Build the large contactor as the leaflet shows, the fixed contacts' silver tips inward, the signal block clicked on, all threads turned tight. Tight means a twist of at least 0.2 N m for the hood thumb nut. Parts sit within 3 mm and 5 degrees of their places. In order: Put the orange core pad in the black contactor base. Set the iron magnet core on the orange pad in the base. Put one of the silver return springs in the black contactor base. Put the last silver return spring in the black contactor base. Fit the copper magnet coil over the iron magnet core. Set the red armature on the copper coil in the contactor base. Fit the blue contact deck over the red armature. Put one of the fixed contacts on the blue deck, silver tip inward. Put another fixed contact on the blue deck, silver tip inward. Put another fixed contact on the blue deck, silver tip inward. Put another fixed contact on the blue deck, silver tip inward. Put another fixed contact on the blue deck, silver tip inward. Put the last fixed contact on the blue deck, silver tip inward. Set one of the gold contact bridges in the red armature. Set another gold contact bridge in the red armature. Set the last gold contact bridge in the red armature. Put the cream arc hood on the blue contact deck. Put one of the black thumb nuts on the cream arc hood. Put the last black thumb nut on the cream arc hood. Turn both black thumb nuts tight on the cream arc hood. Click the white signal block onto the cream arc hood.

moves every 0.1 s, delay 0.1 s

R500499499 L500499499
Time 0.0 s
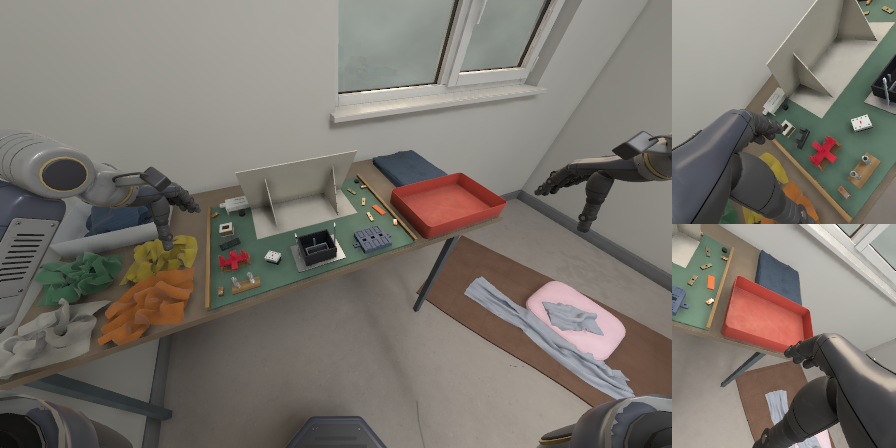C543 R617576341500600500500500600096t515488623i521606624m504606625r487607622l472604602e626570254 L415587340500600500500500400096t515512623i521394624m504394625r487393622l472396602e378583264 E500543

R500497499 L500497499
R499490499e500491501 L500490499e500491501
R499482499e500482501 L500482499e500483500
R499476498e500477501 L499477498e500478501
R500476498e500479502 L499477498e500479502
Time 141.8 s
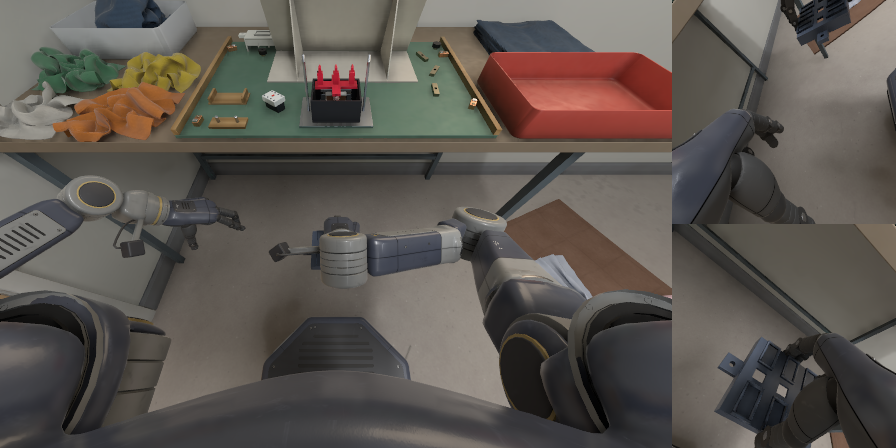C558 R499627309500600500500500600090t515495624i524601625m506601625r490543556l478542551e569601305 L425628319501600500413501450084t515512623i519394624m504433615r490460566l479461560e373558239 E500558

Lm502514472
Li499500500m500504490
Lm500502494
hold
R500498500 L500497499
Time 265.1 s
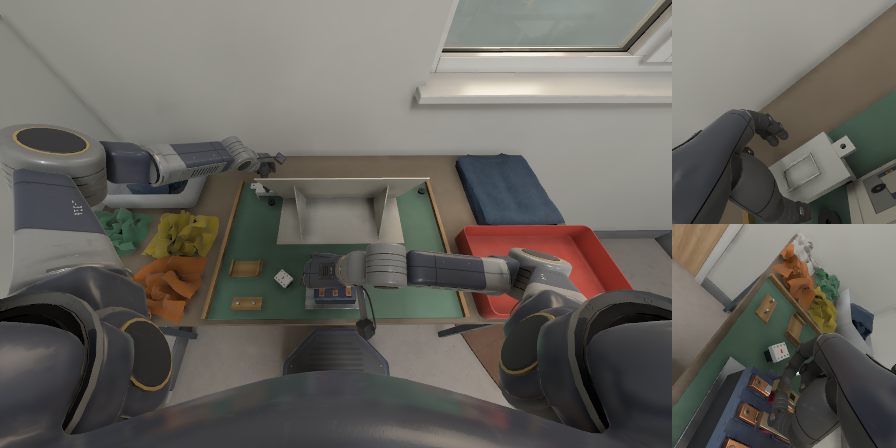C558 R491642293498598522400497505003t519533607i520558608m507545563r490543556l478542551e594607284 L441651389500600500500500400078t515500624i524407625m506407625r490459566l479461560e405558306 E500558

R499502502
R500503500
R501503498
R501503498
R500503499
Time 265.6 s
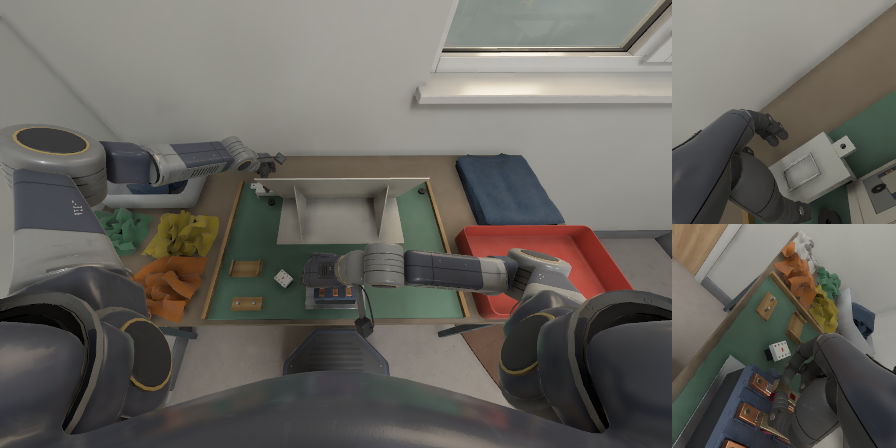C558 R491643294498597522400497504003t519533607i520558608m507545563r490543556l478542551e594607284 L441651389500600500500500400078t515500624i524407625m506407625r490459566l479461560e405558306 E500558

hold
hold
Rt500509496i501491495 L501505498
Rt500504498i500496498 L501510498
Rt500499500i500501500 L501512499e501514500
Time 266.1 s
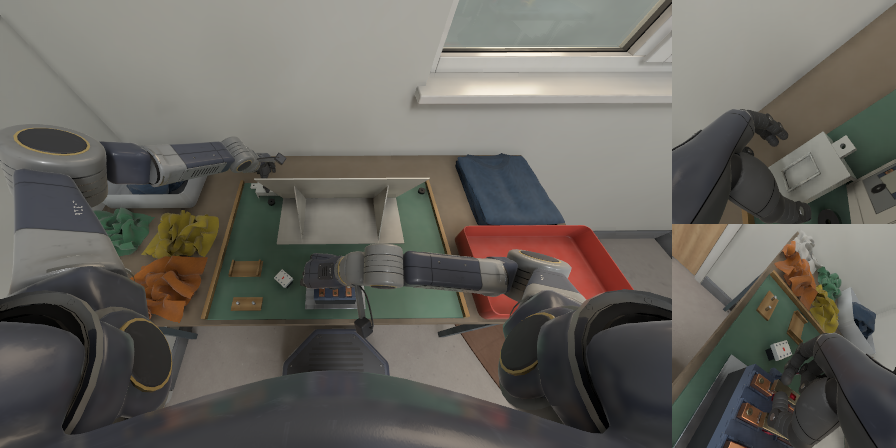C558 R491644294498597522400497504003t519533607i520558608m507545563r490543556l478542551e594607284 L441653389500600500500500400078t515500624i524407625m506407625r490459566l479461560e405560306 E500558

Rt500498500i500502500 L500511499e500518500
Rt500496500i500504500 L500511498e499516498
Rt500495500i500507500m500499502r500499502l500499501 L500510499e500514498
Rt499498500i499505500m500499506r500497503l500499503 L500507499
Rr500497504l500499503 L500505499t500496500i500505500m500504500
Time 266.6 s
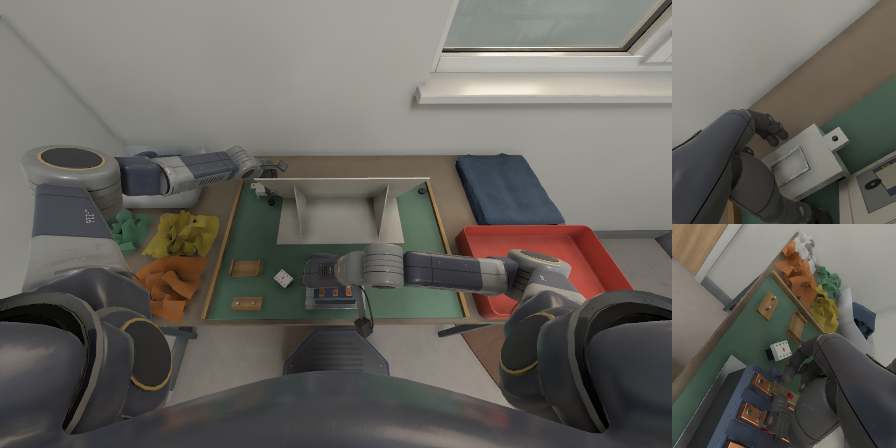C558 R491644294498597522400497504010t519529607i519563608m507545564r490542557l478541551e594607284 L441659389500600500500500400078t515500624i524407625m506407625r490459566l479461560e405567306 E500558

R501500499i499501500m500498506r500499506l501499505 Lm500505500
R500500499500500499500t499500500i499500500m499500508r500500505 L501500499t500496500i500505500m500505500
Rm499501508r500499503l500500503 Lt500496500i500505500m500505500
Rm499502507r500500502l500500502 Lt500496500i500505500m500505500
Rm500502505r500500502l500500502 Lt500496500i500505500m500505500
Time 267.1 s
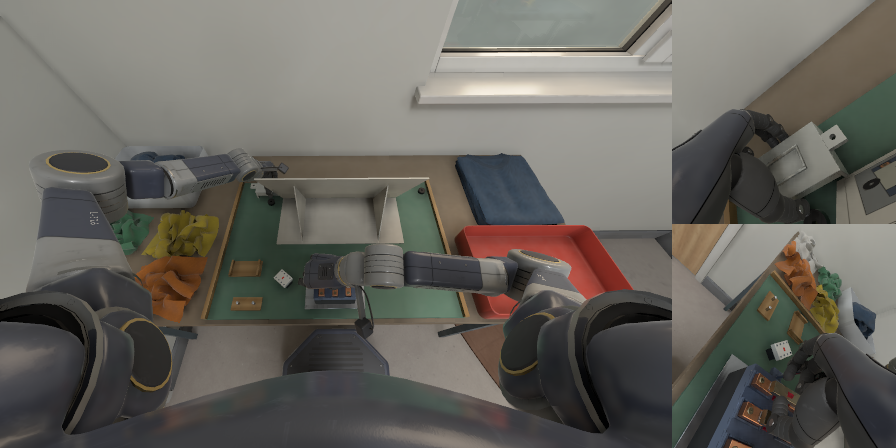C558 R491644294499597522400498504009t518529607i518564608m506543574r490540564l478540557e594607284 L441660389500600500500500400066t515495624i524414625m506413625r490459566l479461560e405568306 E500558

R500501500m500502504 Lt500496500i500501500m500505500
Lt500499500i500501500m500501500
Rr500500501 Lt500491500i500505500m500503499r500500498l500500498
Rl500499501 Lt500482499i499509500m500507499r500500497l500500497
R500499501m500501500 L500499499t501477498i499511499m500510498l501500497
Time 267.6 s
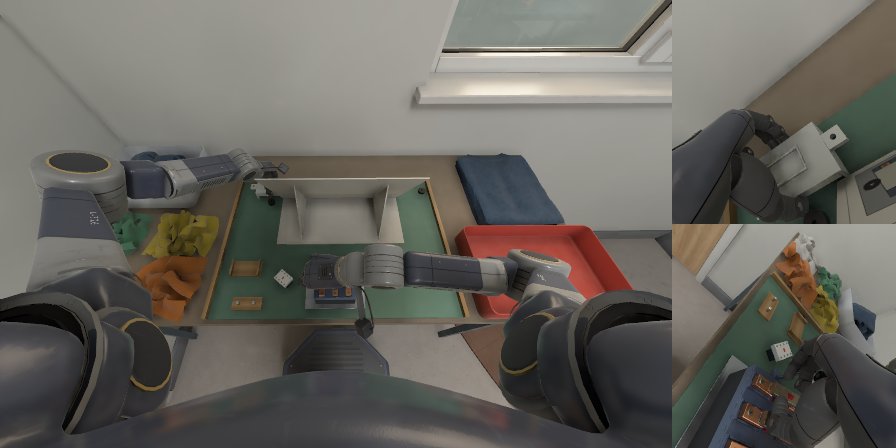C558 R491644294499597522400498504010t518529607i518565608m506544578r490540566l478539559e594607284 L441660389500600500500500400061t515492625i524416625m506416625r491459565l479461559e405568306 E500558

R501490501499502500500 L497494499m500510498r499500497l501500497
R504479502499504500500m501501499l501500500 L494487499t501477497i499513499m500512498r499500497
R512469502498506500500m500500498 L487477496l500500498
R523464504497508500500 L481469490r500500497l500500498e482478488
R535466507496509500500 L476462480l500500498
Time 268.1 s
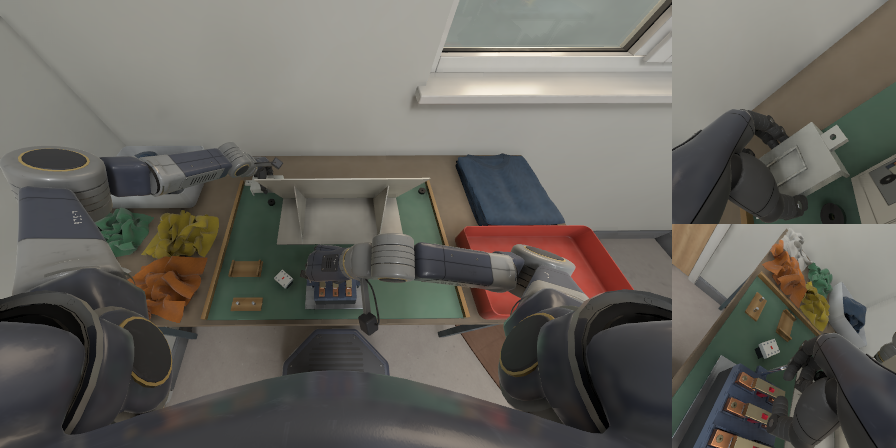C558 R497631295500598519401497513011t518529607i518564608m506545576r490540566l479539560e597604285 L436651387500600500500500400059t515491624i524417625m506417625r490460561l479461555e400561302 E500558

R545473509496510500500m500499499 L477458470e472464471
R551480511496510500500m500499499 L482459460r500499497l500499498e474464468
R554486512496510500500 L488465452e476466463
R555491512496511500500 L495472446e475481458
R555495512496511501500e520492442 L502477443t502477497i499512499r500499499l500499499e473499456
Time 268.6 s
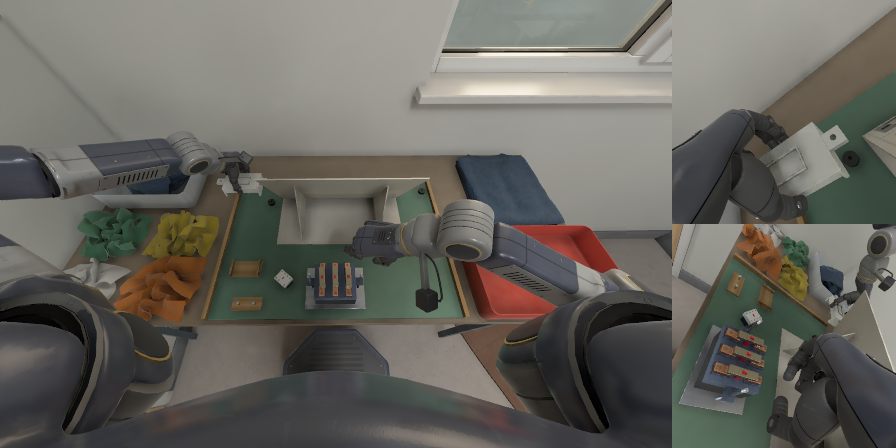C558 R524621302502599512405498532010t518529607i518564608m506544575r490540566l479539560e616595262 L427631365500600500500500400059t515491624i524417625m506417625r490459557l478460552e384544282 E500558

R555497513495510501500e512494445 L510481444e479505459
R555499513495510501500 L518485445e487500468
R555501513496510501500 L527489447r500499499l500499499e494498480
R554502512496510501500 L534492450e497501491
R546504510497509500500 L540494454e501505506
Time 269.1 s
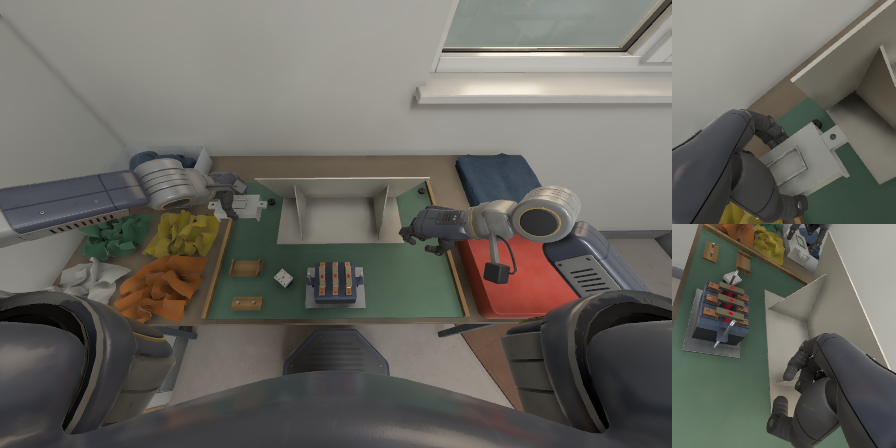C558 R554620309500600503414499550010t518529607i518564608m506544575r490540566l479539560e619592236 L438624336500600500500500400059t515491624i524417625m506417625r490458556l478458551e377545266 E500558

R536506508498507500500 L545496459e505510522
R523506505498504500500 L548498462e514515539
R512506502499503500500 L550499465e524516554
R505504500 L552499468e539515566
L553500469e556516571
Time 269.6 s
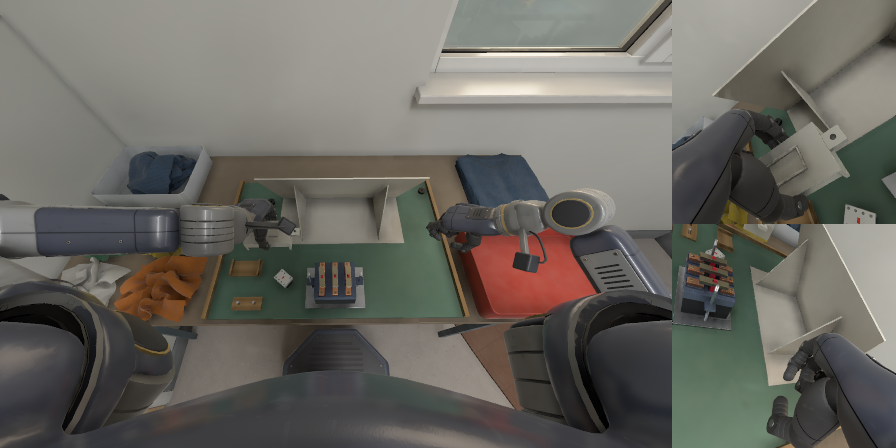C558 R566624311500600500418500557010t518529607i518564608m506544575r490540566l479539560e618593230 L464622315500600500500500400059t515491624i524417625m506417625r490457556l478458551e388552290 E500558

R500500499 L553501470e570521567
Re500502502 L553503471e581525558
L553506472e588520544
L551510473500500500500e590503531
L540516478e571503516
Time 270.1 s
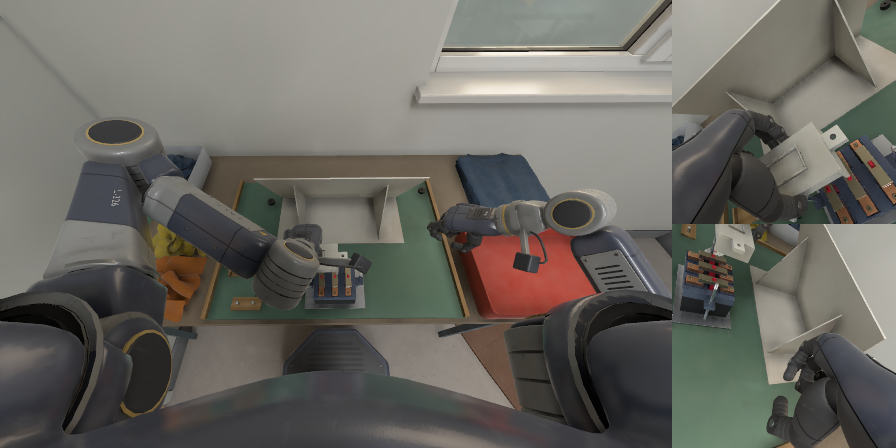C558 R566624311500600500418500557010t518529607i518564608m506544575r490540566l479539560e618593230 L493626300500600500501500400059t515491624i524417625m506417625r490457556l478458551e432561318 E500558

L526520486e543512505
L511518493e520511500
L502513498
L499507499
hold
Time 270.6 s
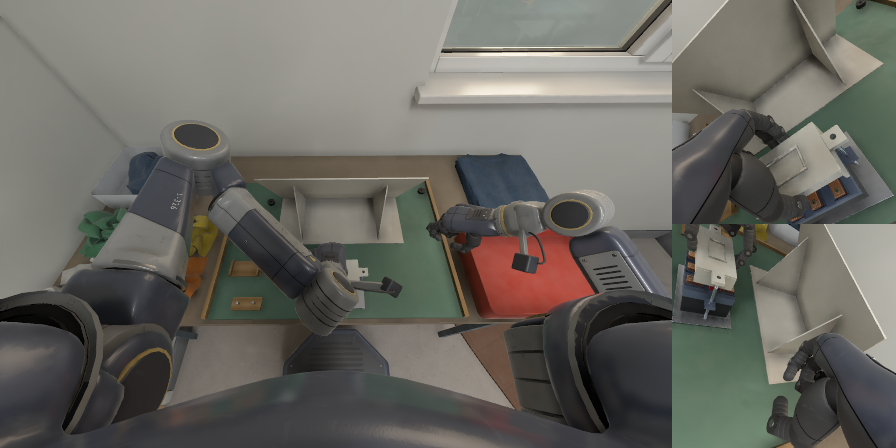C558 R566624311500600500418500557010t518529607i518564608m506544575r490540566l479539560e618593230 L500634297500600500501500400059t515491624i524417625m506417625r490457556l478458551e445566319 E500558

hold
L500495499
L499490499
L497487501
L496487504
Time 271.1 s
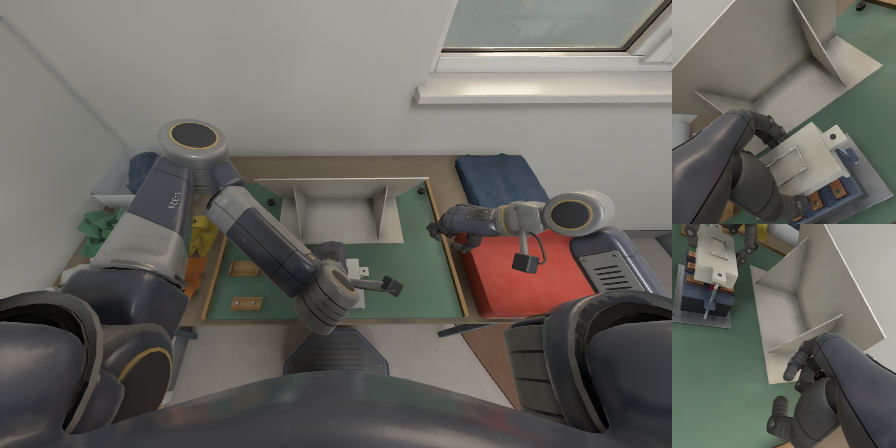C558 R566624311500600500418500557010t518529607i518564608m506544575r490540566l479539560e617593230 L500631297500600500501500400059t515491624i524417625m506417625r490457556l478458551e443564319 E500558

L493490510
L489494516e474487498
L487497519e472485496
L488499519
L491499514
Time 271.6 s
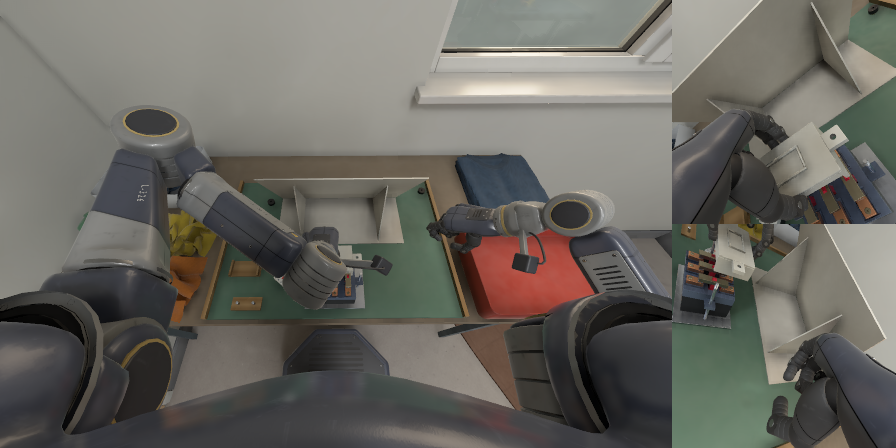C558 R566624311500600500418500557010t518529607i518564608m506544575r490540566l479539560e618593230 L495628306500600500501500400059t515491624i524417625m506417625r490457556l478458551e431558318 E500558

L495499507
L498499502
hold
L499499499
hold
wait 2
